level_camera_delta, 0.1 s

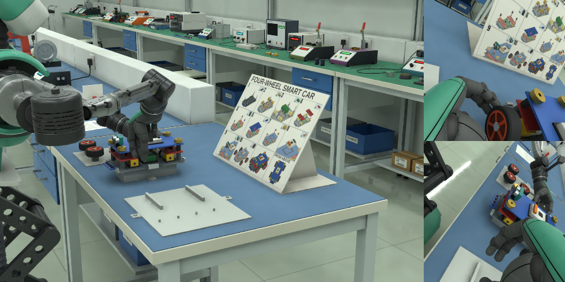R -187 444 1468, 0 100 -1, -45 1 89, 29, tips 15 25 124, 24 69 125, 6 68 125, -10 40 66, -21 39 60. L -197 524 1838, 36 34 -87, -89 -17 -43, 51, tips 15 -12 124, 24 -79 125, 7 -78 125, -10 -43 56, -22 -42 51. Base. Camera 583, 0 27 96, 100 1 0

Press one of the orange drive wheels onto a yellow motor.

R500500501501500500500t500500500i500500500m500500500r500500500l501500499 L500500500500500500485t502477496i499512499m500509498r500501500l500500500 B500500500
